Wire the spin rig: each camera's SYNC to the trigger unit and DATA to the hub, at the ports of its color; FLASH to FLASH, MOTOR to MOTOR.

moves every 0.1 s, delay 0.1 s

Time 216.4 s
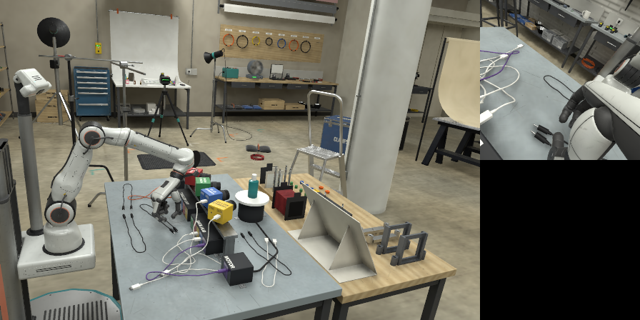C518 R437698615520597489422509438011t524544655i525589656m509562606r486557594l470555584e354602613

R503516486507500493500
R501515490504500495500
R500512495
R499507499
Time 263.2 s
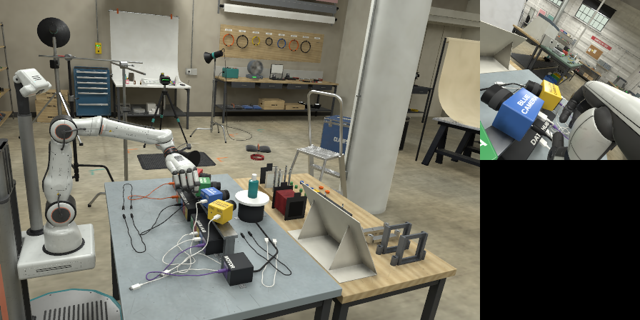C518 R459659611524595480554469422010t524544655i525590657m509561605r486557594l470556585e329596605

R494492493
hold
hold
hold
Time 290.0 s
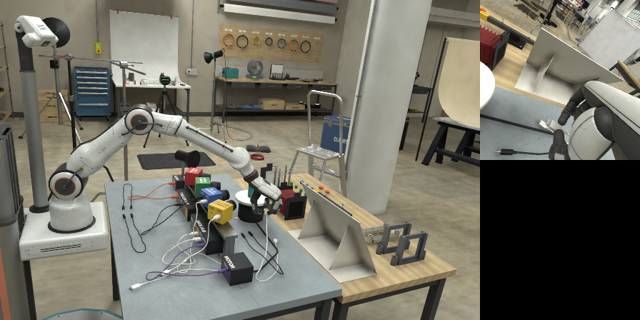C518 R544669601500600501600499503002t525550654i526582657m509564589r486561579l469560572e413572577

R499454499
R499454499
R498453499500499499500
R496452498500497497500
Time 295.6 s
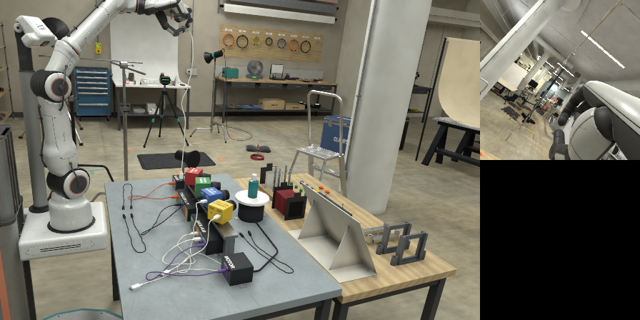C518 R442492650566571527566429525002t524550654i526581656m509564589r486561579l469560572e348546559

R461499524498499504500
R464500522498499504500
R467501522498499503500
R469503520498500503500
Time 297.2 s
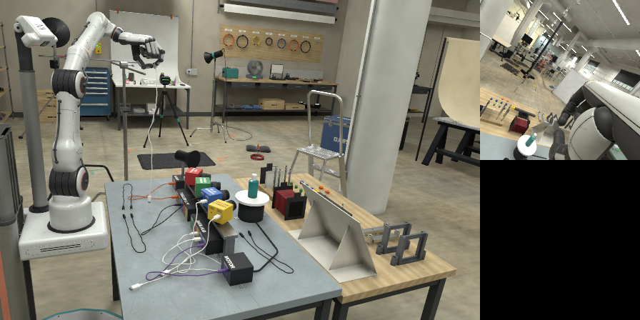C518 R407540678543590502590457499002t524550654i526581656m509564589r486561579l469560572e351547582

R505550498499512509500
R498548488499512509500
R490544478500513509500
R485541471501513509500
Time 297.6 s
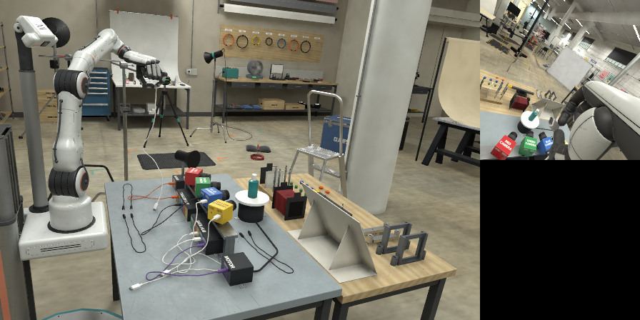C518 R407563675531595495593469482002t524550654i526581656m509564589r486561579l469560572e352547581

R483541469501513509500
R483540469501513509500
R483541469502513509500
R483541469502512509500
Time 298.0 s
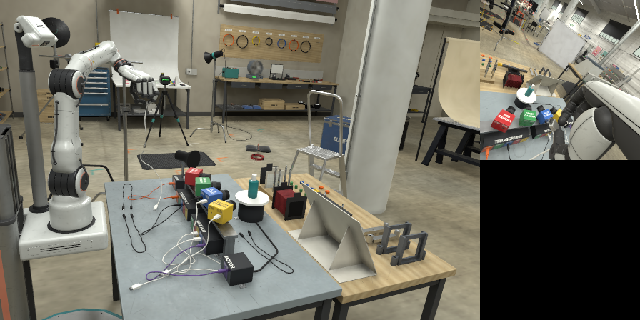C518 R398581662517598495591482462002t524550654i526581656m509564589r486561579l469560572e351546571

R484540469502512509500
R486542469502513508500
R490543469503513507500
R496544468502512506500
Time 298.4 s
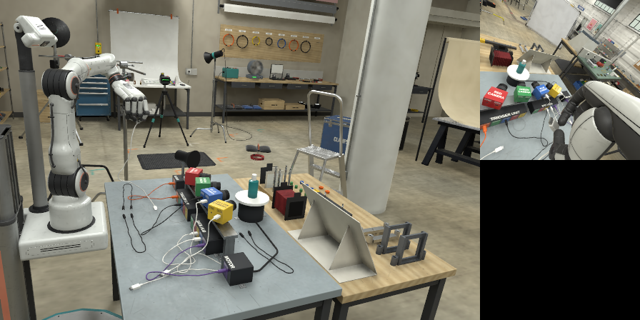C518 R390600650506600498583494445002t524550654i526581656m509564589r486561579l469560572e351546561

R503544468502510504500
R511544471501509503500
R518542473500509502500
R522542473499508500500
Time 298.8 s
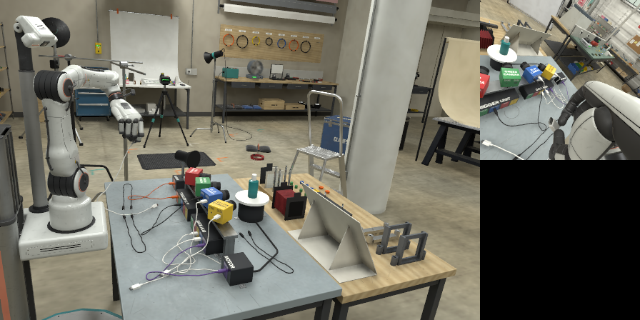C518 R392620637500600501574501433002t524550654i526581656m509564589r486561579l469560572e349547553

R523541474499507499500
R523542474500508499500
R523541474500508500500
R524541474499507499500
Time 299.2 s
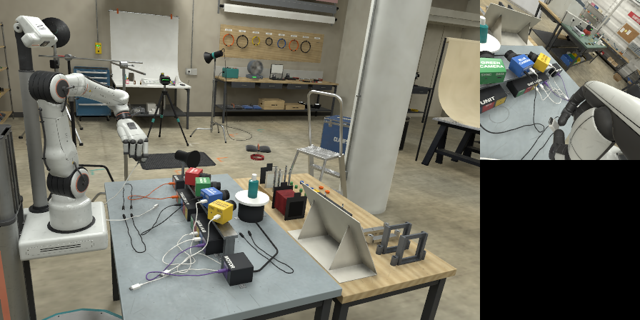C518 R401639626500600501565501424002t524550654i526581656m509564589r486561579l469560572e347547552

R524541475499507499500
R523541475500507499500
R522538476500507499500
R514522486
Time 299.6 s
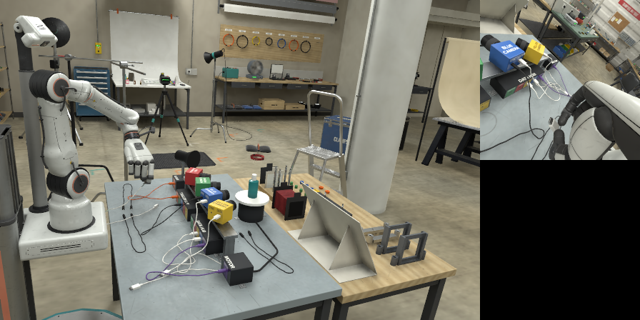C518 R411658614499600500556501417002t524550654i526581656m509564589r486561579l469560572e347546558

R505507495
hold
Rt501507497i501495498
Rt501504498i501497499
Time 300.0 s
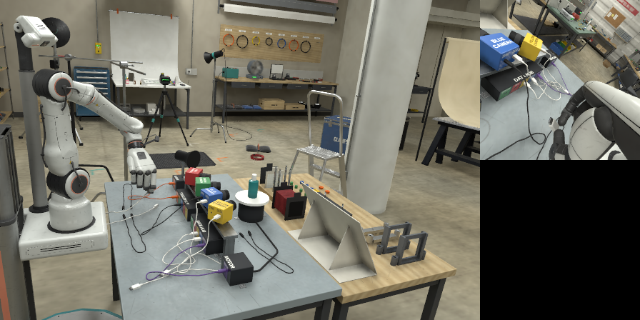C518 R413662612500600500555500416002t524550654i526581656m509564589r486561579l469560572e348546559

Rt501504499m500499501r500500501l501499501
R502499500t501503499m500499502r500499502
R502500499i500497499l501499502
R501500499t500502499i500498499l501500501
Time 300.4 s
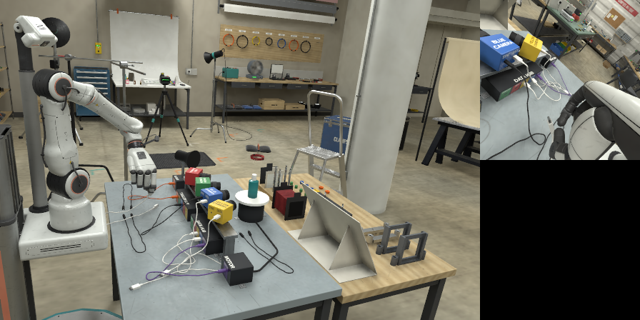C518 R413662612500600500555500416000t525553653i527579655m509563591r486560581l469559573e348546559

Rt499500501i499500501m499499515r500497513l501497511
Rt499503501i500497501
Rr500498510
R503504497500501500500t500504501i501496501
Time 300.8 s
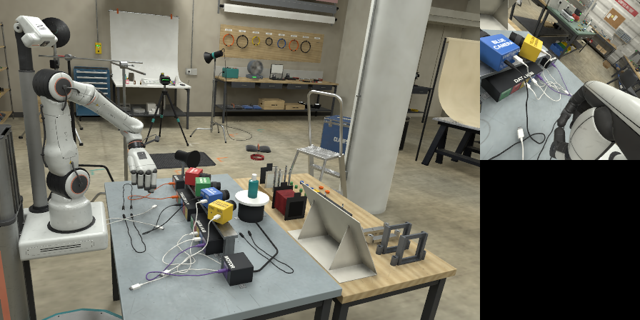C518 R413662612500600500555499416000t524555654i526578657m509562604r486557593l470556584e348546559

R511520488500504500500t500504500i500497500m500500501
R513524485500504500500t500501500i500498499
R507513491t501504498i501495497m500500497r500500497l500500498
R496491504500499500500t501506497i501492496m500499495r500500496l501500496
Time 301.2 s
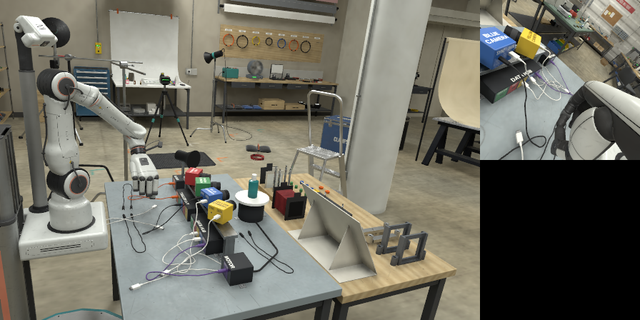C518 R417669608500600500551500414000t524557655i526576657m509562605r486557594l470556584e350546563

Rt501507496i501492496r500500496l501501496
R498496502m500500495r500500496l501501496
Ri502494497m500500495r500500496l501501496
Rt501506497r500500496
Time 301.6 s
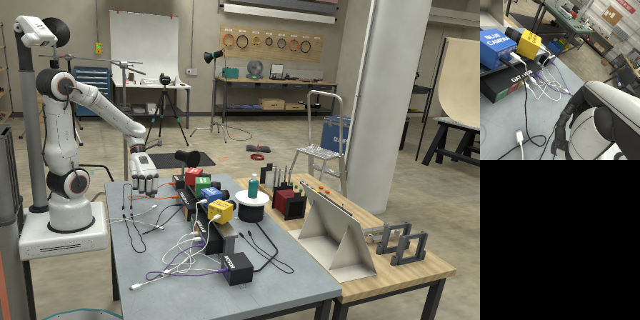C518 R416666609500600499552499415000t524558654i527574656m509561599r486557588l470557579e349546562

R500502500500502500500t501504497i502497497l500500498
R500506501500505500500t500495499i499505499m500500503r500500502l501500502
R501512502500508500500t500485502i498515500m500501507r499501505l500499505
R501518503500512500500t499482502i497518501m500501509r500500506l500499505
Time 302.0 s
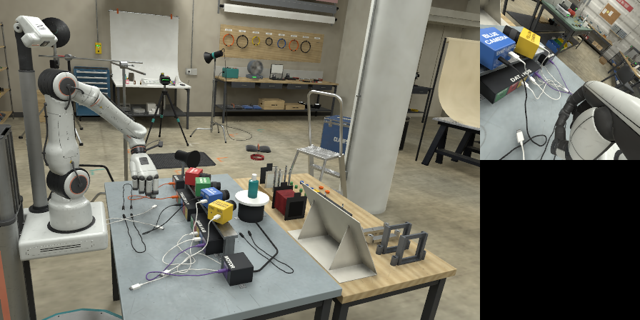C518 R416668610500600499548499412000t525556653i528577655m509561598r486557587l470557578e352546566

R501522504501515500500m500502505r500501505l500499505
R502523505501516500500t500494499m500500503r500500503
R502523505500516500500t500499499i499501500l500500502
R501523505500515500500
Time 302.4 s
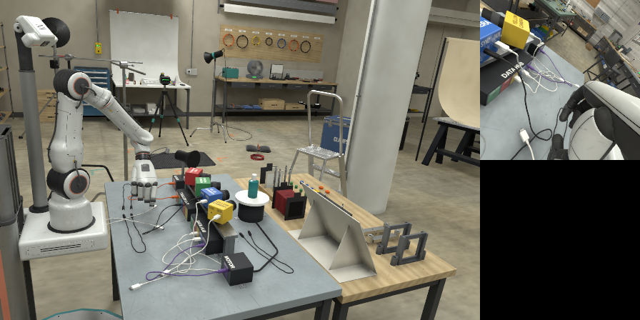C518 R417678612500600499527499404016t524540654i525593657m509562605r486557593l470555584e361548580

R501523505501515500500t500501500
R501522505501516500500
R501522505501516500500
R501522504501515500500
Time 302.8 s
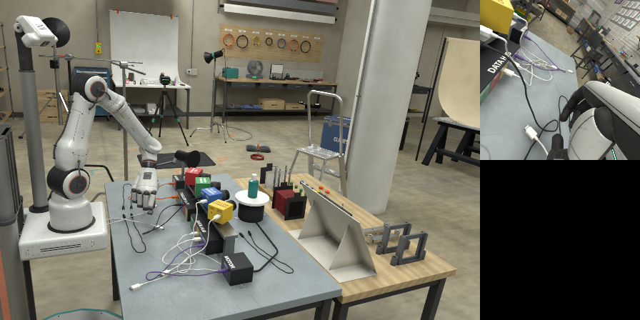C518 R417688615500600499502499400015t524541654i525593657m509562606r486557593l470555585e370552591

R501519503501513500500
R501514502501510500500t500501500
R501508502501506500500
R500503500
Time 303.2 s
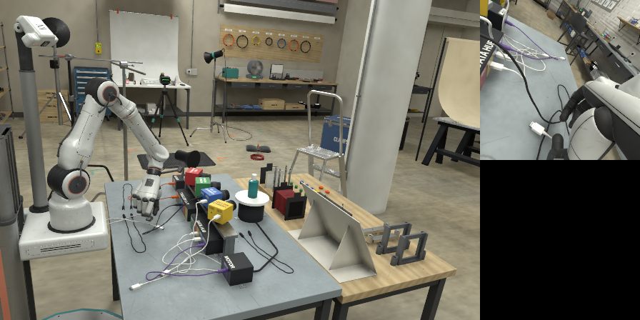C518 R418696616501600499484499401015t524541654i525593657m509562606r486557593l470555585e376555597

R500500499501500500500
hold
hold
hold
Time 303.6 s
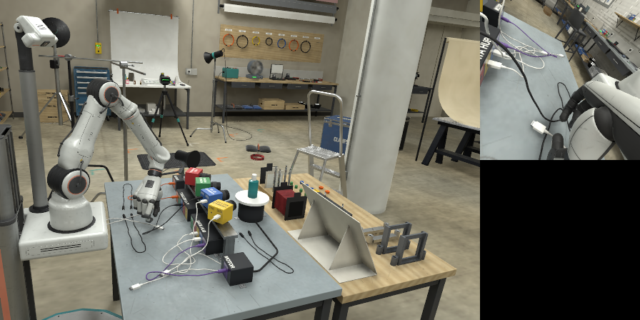C518 R418697617501600500483500401014t524542654i525593657m509562606r486557593l470555585e376555597

hold
R499499498
hold
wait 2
R509504498500501500500
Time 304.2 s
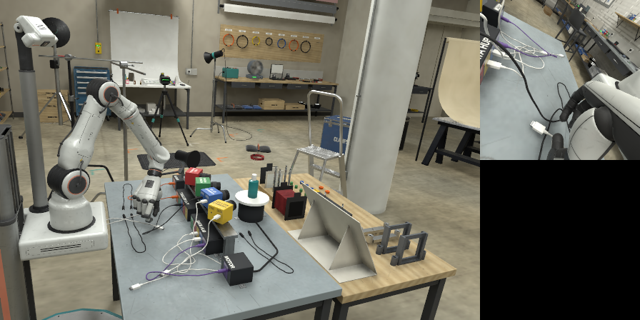C518 R418697616501600500483500401014t524542654i525593657m509562606r486557593l470555585e376555597

R520509496500503500500
R527513495500504500500
R528514495500503500500
R524515496500502500500
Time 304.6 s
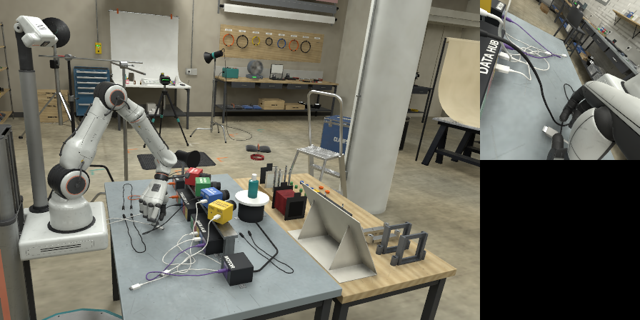C518 R428702615500600500479500402014t524542654i525593657m509562606r486557593l470555585e384560600

R517515497500502500500
R508514499
R501510499501500499500i500499500
R495505500
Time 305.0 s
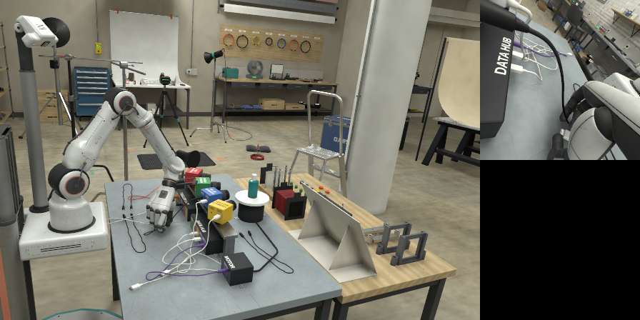C518 R433708614500600500477500403014t524542654i525593657m509562606r486557593l470555585e390564603

R491502500
R489501501
R489501501
R489501501500500500500
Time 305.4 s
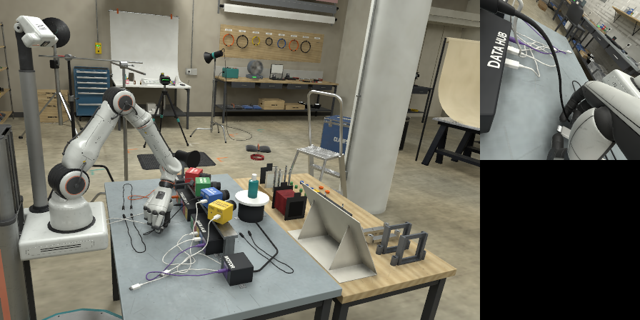C518 R429709615500600500477500403013t524542654i525591656m509562606r486557593l470555585e388563603

R489501501
R488501501
R489501501i499501502
R493500500
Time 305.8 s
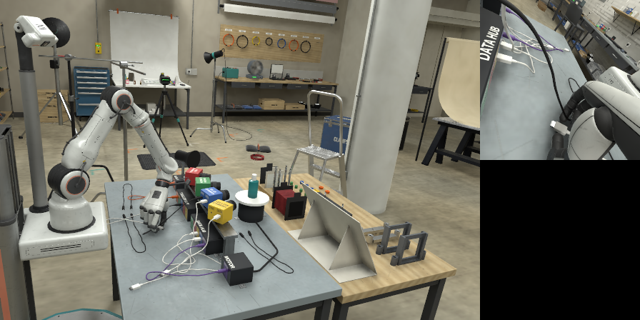C518 R425709616501600500477500403013t524542654i525590655m509562606r486557593l470555585e386562604

Ri499502502
hold
R499501499
Ri499503502
R499500499501500503500
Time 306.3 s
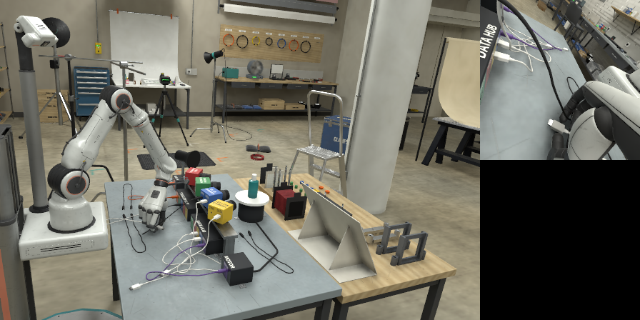C518 R424709616500600500477500403013t524542654i525590656m509562606r486557593l470555585e385562604

R500500499501500505500
R501499499502501506500
R501499499502501507500i499503502
R501499499502500508500
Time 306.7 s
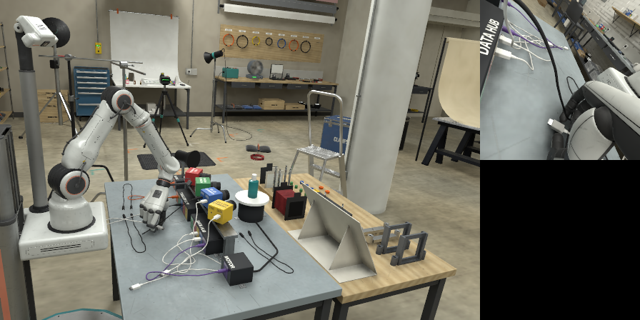C518 R424708616492600502476500403014t524542654i524592657m509562606r486557593l470555585e388563603

R502499499502500507500i499502501
R501499498501501506500
R501499498501501506500
Ri499500499
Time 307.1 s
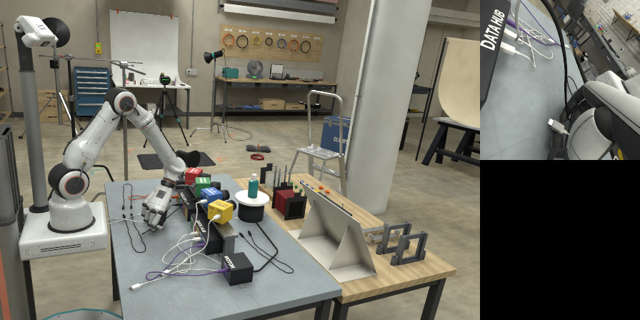C518 R424708616482598504476500403015t524542654i524594658m509562606r486557593l470555585e391564602

R500499499i500499499
hold
Ri500498499
Rt500502500i500496499
Rt500504500i501494499
Ri501495500
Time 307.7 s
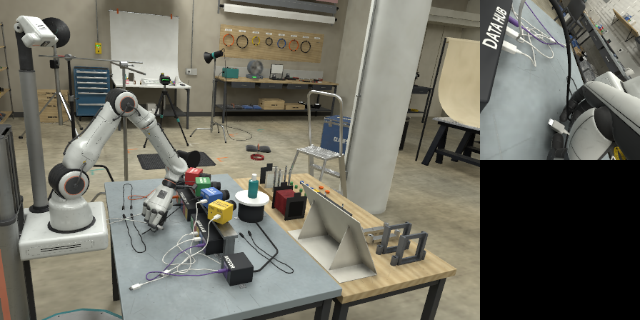C518 R424707616481598505476500403012t524543654i524591657m509562606r486557593l470555585e391564602

Ri501495500
Rt500502500i500495500
Rt500502500i500495500
Rt500503500i500495500
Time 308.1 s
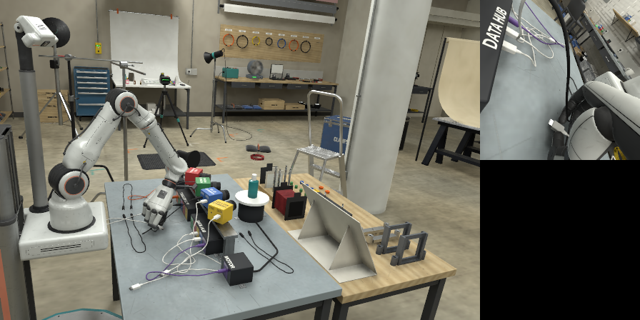C518 R424707616481598505476500403006t524546654i525585657m509561606r486557593l470555585e391564602

Rt500503500i501495500
Rt500499500i500499499
Rt501503499i501496498m500500498r500500498l501500498
Rt501504498i501495497m500499495r500500496l501501496
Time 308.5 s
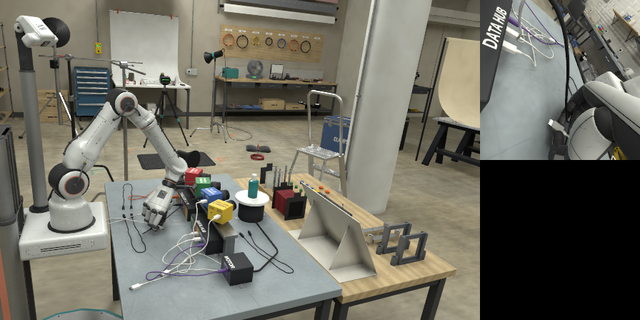C518 R424707616481598505476500403004t524547655i526582657m509561606r486557593l470555585e391564602

Rr500500496
Rm500500495r500500496l501501496
Rm500500495r500500496l500501497
Rr500501496l500501497
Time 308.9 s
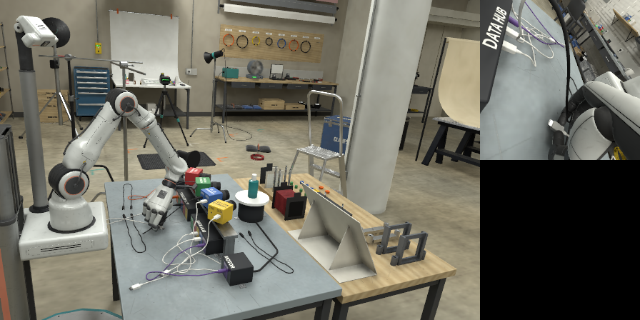C518 R424707616481598505476500403002t525547654i526581656m509561600r486557589l470557580e391564602

R499498499t500505498i500495498m500500496r500501496l500501497
R499491499t501508497i501493497m500500496r500501496l500501497
R500483499m500500496r500501496l500501497
R500476499m500501496l500501497
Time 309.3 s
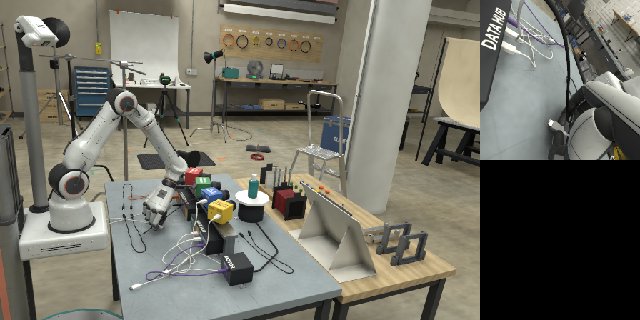C518 R424705616481598505476500403002t525548654i526581656m509561594r486558584l469558576e389562600

R499472499r499501497l500501497
R500464498500499500500
R501460496499497499500i501492496m500502498r499502498
R503473488499491498500
